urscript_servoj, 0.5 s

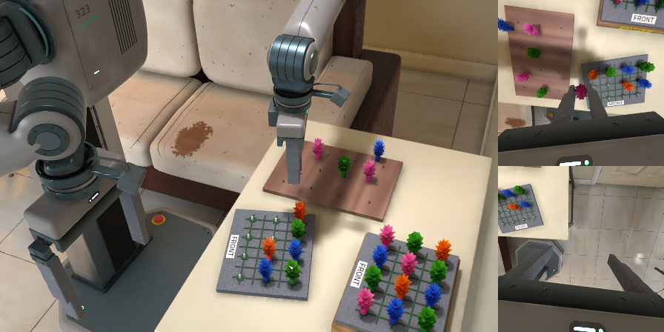R joints 104 74 -85 112 -79 105 -139, 489 -458 272, 0 0 -100, 0 -100 0, 128. L joints 96 13 -101 98 -85 80 -76, 561 -25 123, -1 1 -100, 34 -94 -1, 26. Torso joints 685. Base. Camera 923 -758 867, -40 63 -66, 87 48 -7
servoj([1.8122, 1.2837, -1.4851, 1.9625, -1.3838, 1.8353, -2.4345]) # right
rq_move(0) # right
servoj([1.6779, 0.2221, -1.7556, 1.7113, -1.4874, 1.4032, -1.3253]) # left
rq_move(204) # left
set_torso([0.685])
set_base([0.000, 0.000, 0.0000])

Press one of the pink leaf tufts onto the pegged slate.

servoj([1.8143, 1.2813, -1.4842, 1.9637, -1.3816, 1.8376, -2.4306]) # right
servoj([1.6526, 0.0195, -1.7514, 1.5381, -1.4845, 1.3936, -1.2934]) # left
rq_move(254) # left
set_torso([0.684])
set_base([0.000, 0.000, -0.0002])
